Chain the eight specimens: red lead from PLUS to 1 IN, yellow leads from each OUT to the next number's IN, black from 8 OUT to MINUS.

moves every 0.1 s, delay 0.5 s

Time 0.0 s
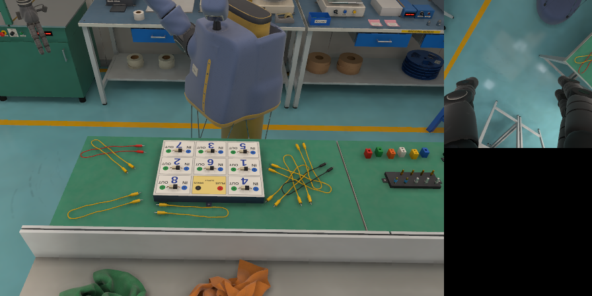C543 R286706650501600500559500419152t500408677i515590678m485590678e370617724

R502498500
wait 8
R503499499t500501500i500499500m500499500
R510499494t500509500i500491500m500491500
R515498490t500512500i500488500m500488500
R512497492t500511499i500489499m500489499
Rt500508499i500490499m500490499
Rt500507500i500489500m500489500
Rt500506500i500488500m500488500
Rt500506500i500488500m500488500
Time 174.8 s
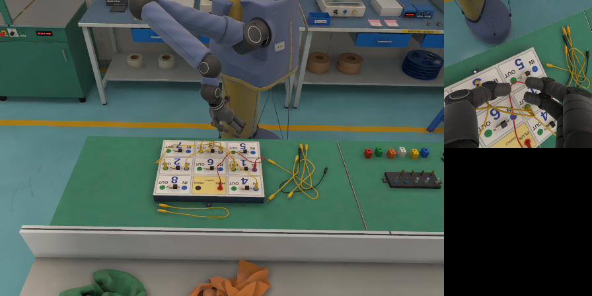C543 R518758550533593518587477456023t500477659i515522660m485522660e424646622

R534498501492463492500
R532498501493466492500e518510471
R529499502494469493500e516513472
R528499501494471493500e518506476
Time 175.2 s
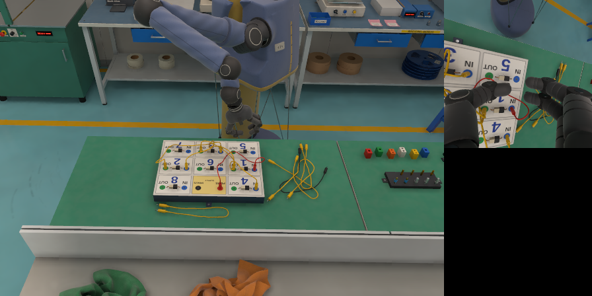C543 R535759550530593523592466517023t500477659i515522660m485522660e432647608

R528500501494472492500e522498479
R528501502495472492500
R528503501495472492500
R528507501495472492500
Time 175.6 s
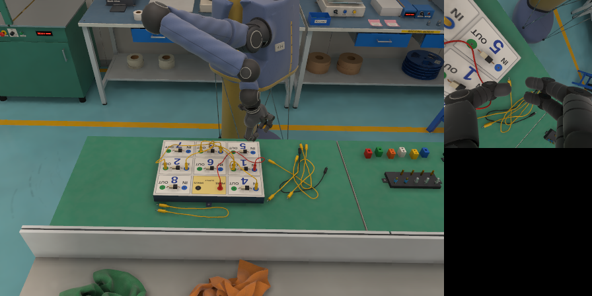C543 R550759550526593528563462568023t500477659i515522660m485522660e442649594

R527510501496473492500
R527514500496472491500
R527518500496472490500
R528522501496472490500e538492481
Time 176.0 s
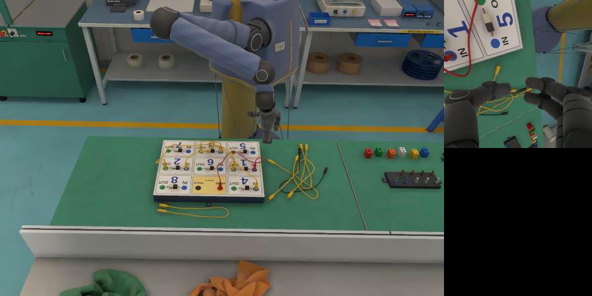C543 R562759550523592531523464591023t500477659i515522660m485522660e452647584

R528526501496472490500e549483484
R529529501496473490500e551488483
R528530501497478492500
R526531500497485494500
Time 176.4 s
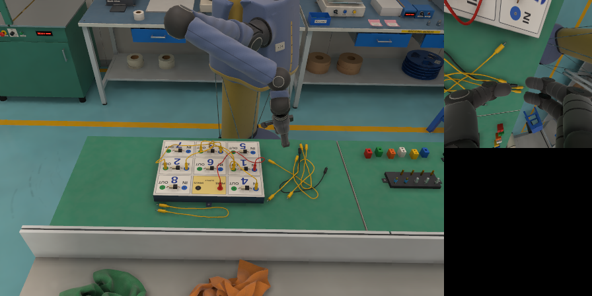C543 R575765550519592535477470593023t500477659i515522660m485522660e467642575

R518525500498493496500
R508517501499498498500
R502507501
R500501501
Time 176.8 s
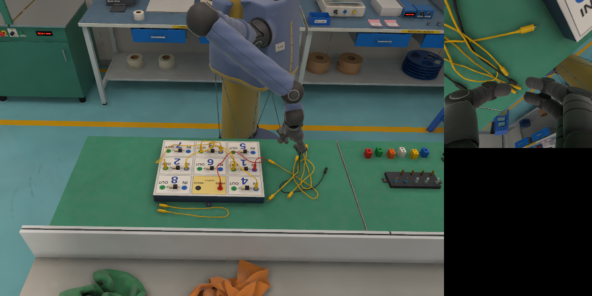C543 R588777551516591539436480574023t500477659i515522660m485522660e490636567

hold
hold
hold
hold
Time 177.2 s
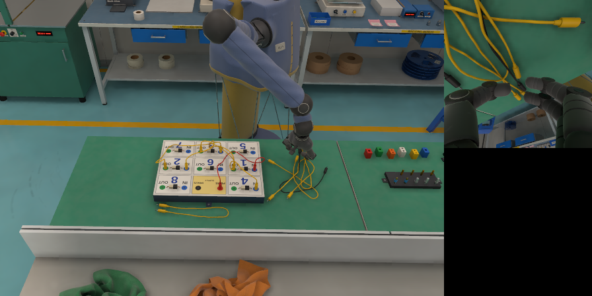C543 R596789551515591540424484564023t500477659i515522660m485522660e502640560

hold
R499498502
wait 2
R499503501
R499509500500500499500
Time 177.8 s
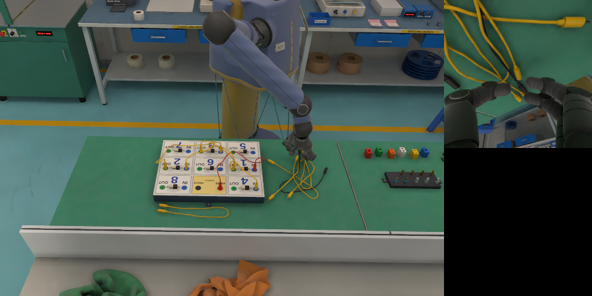C543 R596789550515591539425485564023t500477659i515522660m485522660e501640560

R499514499
R499516500500501500500
R499513501500501500500
R500507501
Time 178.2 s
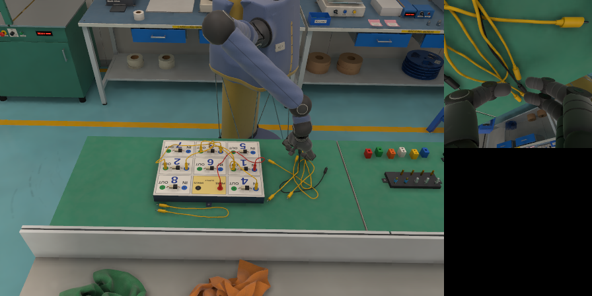C543 R596789551515591539425485564023t500477659i515522660m485522660e501640560

R500502501
hold
hold
Rt500503501i500496500m500496500
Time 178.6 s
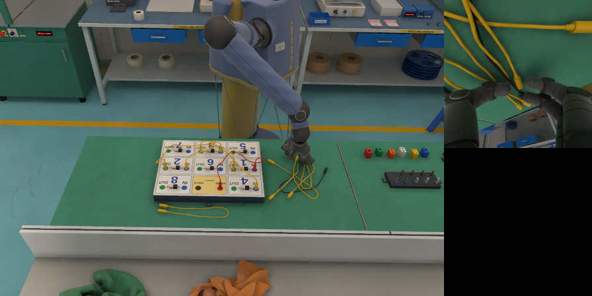C543 R595796550516591539425485565023t500477659i515522660m485522660e502644558

Ri500495500m500495500
Rt500503501i500495500m500495500
Rt500503501i500495500m500495500
Ri500495500m500495500
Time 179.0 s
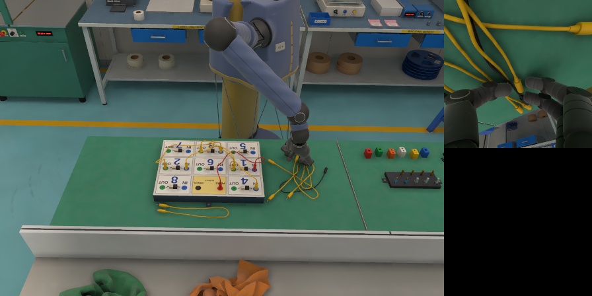C543 R595797550516591539425486565021t500478658i515522660m485522660e502645557

Rt500503500i500495500m500499500
Rt500504500i500495500m500501500
Rt500504500i500495500
Rt500504500i500499500
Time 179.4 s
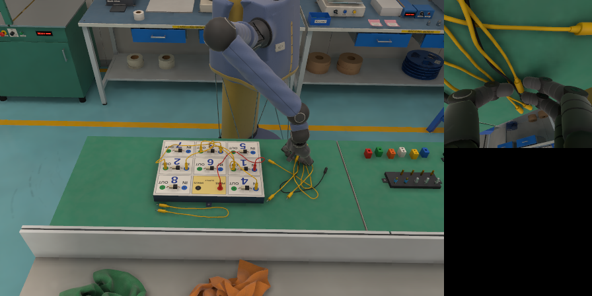C543 R595797550517591539425486565013t500481658i515517660m485517660e502645557

Rt500502498i500498499m500497499
Rt500505497i500495498m500494498
Rt500507495i500493497m500492497
hold
